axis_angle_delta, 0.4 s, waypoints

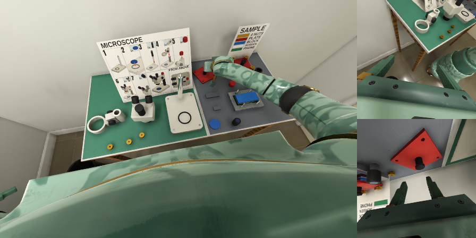R 635 -303 86, 74 -11 -66, 14 99 0, 50. L 202 591 148, 53 -52 -67, -71 -71 -1, 110. Base. Camera 107 -11 619, 39 -8 -92, -19 -98 0

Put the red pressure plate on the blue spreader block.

right position: 1.8 1.6 -1.4; rotation: 0.04 -0.13 0.99 8.1
left position: 0.0 0.0 0.0
base: 0.0 0.0 0.0
